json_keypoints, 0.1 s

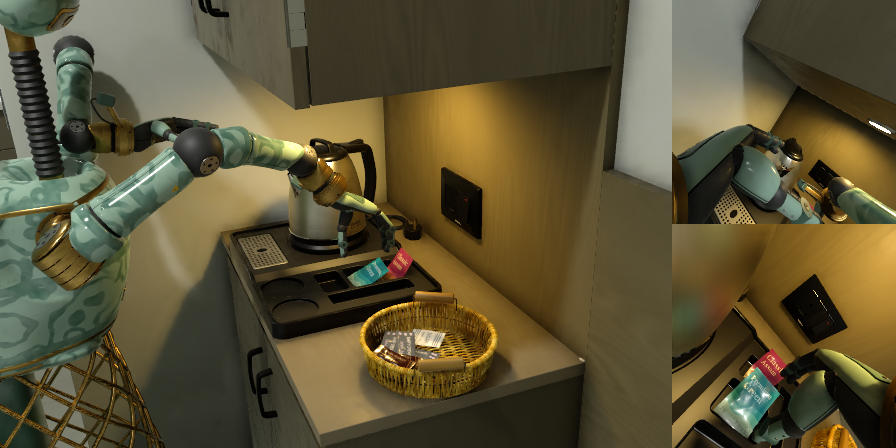R 549 -90 76, 1 -14 -99, 99 -12 2, 64, tips 13 1 105, 17 77 106, 3 76 106. L 301 28 289, 81 -55 -21, -57 -82 0, 81, tips 13 10 103, 18 -89 104, 3 -89 105. Camera 171 -1149 582, 27 89 -38, 95 -32 -6
{"right": {"points": [548.5, -73.6, 195.2, 507.8, -85.2, 75.3, 590.8, -95.0, 77.3], "thumb": [12.5, 0.5, 104.8], "index": [17.5, 77.0, 106.2], "middle": [3.2, 76.5, 106.0]}, "left": {"points": [204.4, 94.6, 313.8, 272.6, -13.3, 288.7, 329.6, 69.7, 288.6], "thumb": [12.7, 10.3, 103.3], "index": [17.8, -89.0, 104.3], "middle": [3.4, -89.5, 105.3]}}

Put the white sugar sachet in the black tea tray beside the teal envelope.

{"right": {"points": [549.0, -79.2, 218.0, 506.0, -89.3, 98.0, 593.5, -101.3, 100.2], "thumb": [12.6, -0.5, 104.6], "index": [17.3, 79.1, 105.8], "middle": [3.2, 79.9, 105.5]}, "left": {"points": [204.1, 94.6, 313.8, 272.4, -13.3, 288.7, 329.3, 69.6, 288.7]}}
